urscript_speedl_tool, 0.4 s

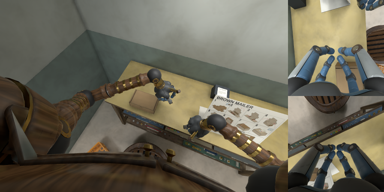R 326 836 206, -9 98 15, 3 -14 99, 12, tips 0 -15 179, 16 0 179, 0 16 179, -16 0 179. L 186 758 409, 46 89 -2, 24 -14 -96, 23, tips 0 23 177, 20 0 176, 0 -20 177, -19 0 177. Base. Camera 916, 0 87 49, 100 0 0

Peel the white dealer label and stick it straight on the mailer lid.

speedl(in_tool([0.000, 0.000, 0.000, 0.00, 0.00, 0.00]), a=5) # right
rq_move(239) # right
set_thumb([0.000, 0.000, 0.000]) # right
set_index([0.000, 0.000, 0.000]) # right
set_middle([0.000, 0.000, 0.000]) # right
set_ring([0.000, 0.000, 0.000]) # right
speedl(in_tool([0.194, -0.005, 0.102, -0.28, 0.55, -0.89]), a=5) # left
rq_move(221) # left
set_thumb([0.000, 0.010, 0.007]) # left
set_index([0.018, 0.000, 0.011]) # left
set_middle([0.000, -0.021, 0.011]) # left
set_ring([-0.021, 0.000, 0.011]) # left
set_base([0.000, 0.000, 0.000])
